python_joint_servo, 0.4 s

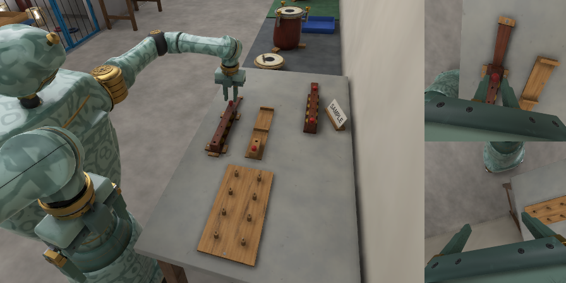R joints 142 45 -99 116 -97 118 -150, 410 -182 272, 0 0 -100, 0 100 0, 110. L joints 103 96 -89 101 126 -111 -46, 383 565 85, -1 1 -100, 100 6 -1, 27. Torso joints 231. Base. Camera 706 -316 713, -32 66 -68, 92 37 -7
right.servo_j([2.477, 0.785, -1.725, 2.016, -1.687, 2.053, -2.610])
right.gripper.move(0.110)
left.servo_j([1.793, 1.681, -1.554, 1.758, 2.194, -1.942, -0.803])
left.gripper.move(0.027)
torso.move(0.231)
base.move(0.000, 0.000, 0.000)

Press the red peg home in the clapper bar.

left.servo_j([1.794, 1.682, -1.548, 1.755, 2.200, -1.952, -0.801])
left.gripper.move(0.000)
